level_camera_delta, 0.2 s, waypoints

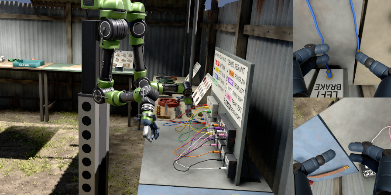R 55 573 1435, 24 96 -11, 41 0 91, 24, tips 0 -21 129, 12 20 131, -12 20 130. L 357 689 2301, 14 99 -2, 17 0 99, 48, tips 0 34 132, 12 -32 133, -12 -32 133. Base. Camera 766, 1 24 97, 100 -5 0

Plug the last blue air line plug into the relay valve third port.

R500500500500499501499t500500499i500501500m500500500 L532501524500499500480t500488497i500510497m500510497 B500500500
